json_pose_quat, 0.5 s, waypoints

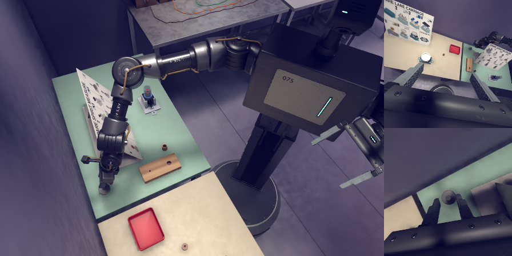R 565 -577 95, 25 -30 -92, -77 -63 0, 38. L 389 105 578, 46 -50 -73, -61 -78 16, 110. Base. Camera 839 -94 1162, -53 -21 -82, -44 89 6
{"right": {"position": [0.565, -0.577, 0.095], "rotation": [0.082, 0.886, -0.419, 0.179], "gripper": 0.038}, "left": {"position": [0.389, 0.105, 0.578], "rotation": [0.186, 0.889, -0.274, 0.316], "gripper": 0.110}, "base": [0.000, 0.000, 0.000]}

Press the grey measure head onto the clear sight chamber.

{"right": {"position": [0.567, -0.575, 0.083], "rotation": [0.083, 0.886, -0.419, 0.179]}, "left": {"position": [0.389, 0.105, 0.577]}}
